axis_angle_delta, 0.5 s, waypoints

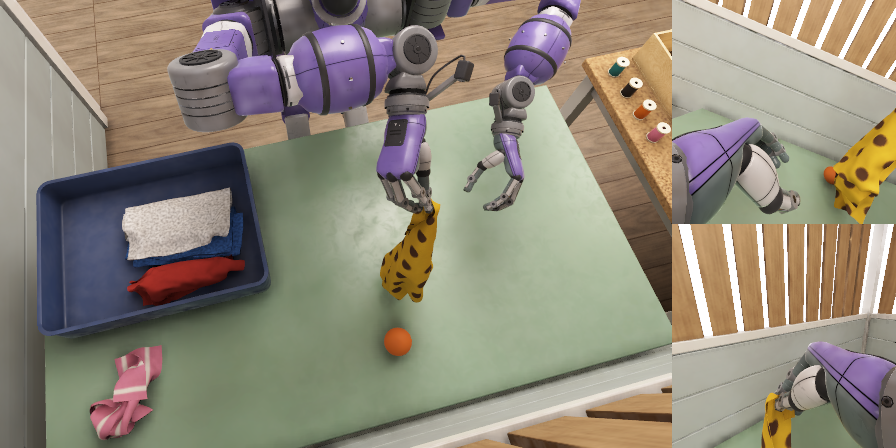R 525 25 407, 59 27 -76, 64 -73 23, 0, tips 14 42 126, 21 49 125, 2 48 126, -12 47 122. L 450 219 179, 38 -75 -55, -91 -40 -8, 41, tips 15 -19 124, 21 -75 126, 4 -75 125, -13 -75 122. Base. Camera 766 -184 1040, -36 10 -93, 25 97 1

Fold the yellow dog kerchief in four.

right position: 0.8 0.7 0.7; rotation: 0.03 -0.40 -0.91 4.5; thumb: 0.4 3.1 -1.3; index: -0.2 -1.8 -0.8; middle: 0.2 -0.8 -0.5
left position: -0.8 -0.4 -0.8; rotation: -0.97 -0.11 0.23 12.1; gripper: 4.1; thumb: 0.0 0.0 0.0; index: 0.0 0.0 0.0; ring: 0.0 0.0 0.0
base: 0.0 0.0 0.0
